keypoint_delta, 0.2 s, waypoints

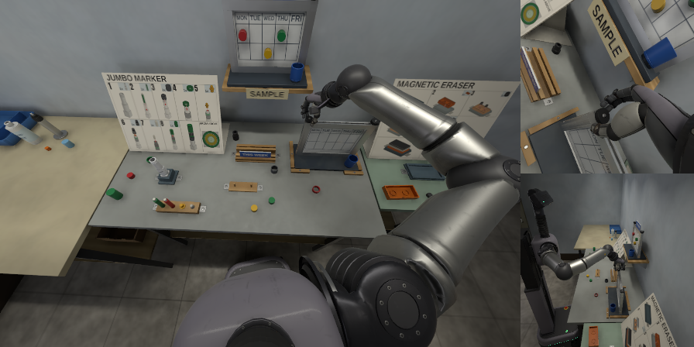R 164 406 459, 1 100 -2, -34 2 94, 31, tips 12 17 104, 20 61 105, 5 62 106, -8 34 54. Base. Head -12 59. Camera 1411, 0 86 52, 100 0 0

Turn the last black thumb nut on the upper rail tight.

R501499500527501519472499488t500500500i500500500m500500500r500500501 B500500500
